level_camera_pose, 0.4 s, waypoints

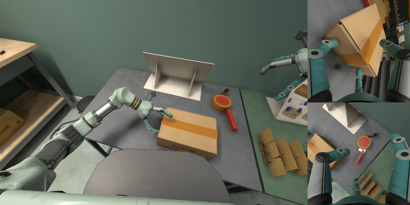R 463 301 393, -28 84 47, 94 34 -4, 128, tips 0 -32 145, 79 37 143, -89 37 140. L 48 545 334, 83 50 -26, 48 -87 -15, 112, tips 0 64 147, 56 -32 146, -56 -32 147. Base. Head 3 50. Camera 637, 0 77 64, 100 0 0
R616575348472584547594534496128t500500500i500500500m500500500 L512636334583550474548413485112t500500500i500500500m500500500 B500500500 E500500

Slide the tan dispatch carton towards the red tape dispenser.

R616575348472584547594534496127t500499500 L529636326583550474548413485112t500499500i499500500 B500499501
